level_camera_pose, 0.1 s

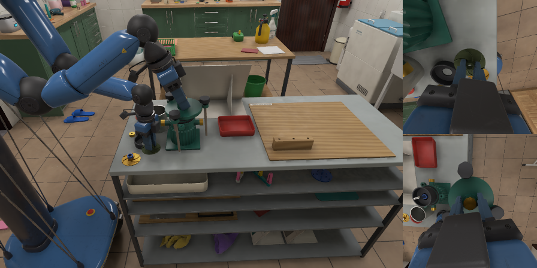R -58 356 646, 38 92 10, 24 0 -97, 36. L -210 617 765, -1 100 0, -36 0 -93, 21. Base. Camera 682, -1 59 80, 100 1 0
R486589411538592510524500403036 L448654441499600500464500407021 B500500500

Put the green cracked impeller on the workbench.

R485591412538592510524500403000 L447657441500600500464500407000
